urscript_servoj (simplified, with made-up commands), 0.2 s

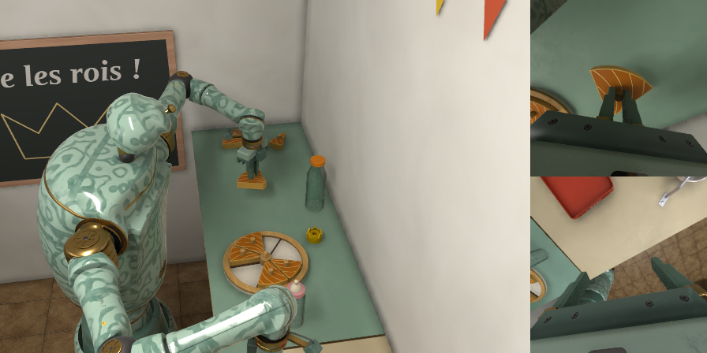R joints 107 63 -78 89 -138 134 157, 522 -409 251, 0 0 -100, 0 -100 0, 110. L joints 104 96 -100 128 -127 101 -25, 348 431 112, 0 1 -100, 44 90 1, 14. Torso joints 241. Base. Camera 602 -1085 1293, -11 78 -61, 99 14 1
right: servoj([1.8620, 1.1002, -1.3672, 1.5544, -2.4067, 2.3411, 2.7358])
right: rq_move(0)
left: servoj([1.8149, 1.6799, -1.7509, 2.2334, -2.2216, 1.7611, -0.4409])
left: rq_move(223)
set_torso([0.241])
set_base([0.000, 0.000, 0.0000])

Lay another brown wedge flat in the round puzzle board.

right: servoj([1.8609, 1.1004, -1.3666, 1.5536, -2.4058, 2.3400, 2.7359])
left: servoj([1.7939, 1.5292, -1.7437, 2.3285, -2.2264, 1.7538, 0.0609])
left: rq_move(255)
set_base([0.000, 0.000, 0.0003])
